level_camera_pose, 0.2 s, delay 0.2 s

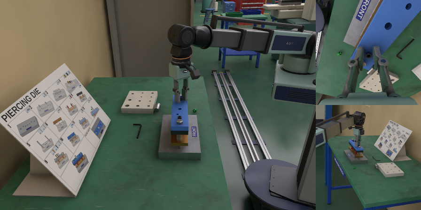R 70 410 840, 0 100 0, -88 0 -47, 19. Base. Camera 556, -2 46 89, 100 4 0
R518602460500600500412500453019 B500500500

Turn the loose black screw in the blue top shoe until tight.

R518602461500600500449500414019
